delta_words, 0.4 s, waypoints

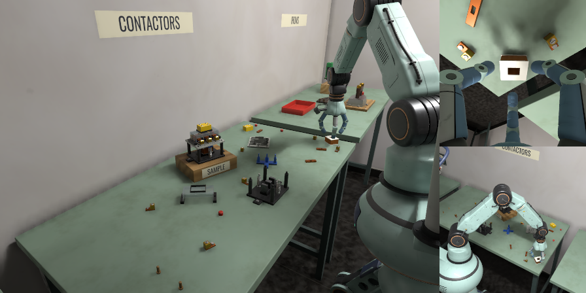R 496 459 1161, 5 100 2, 26 -3 96, 62, tips 0 -39 147, 34 19 147, -34 20 147. Base. Camera 512, -1 41 91, 100 3 0

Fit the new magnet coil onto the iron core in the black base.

R left 2 down 24 away 2 cw 1 close 1t500500500i500500500m500500500 B500500500
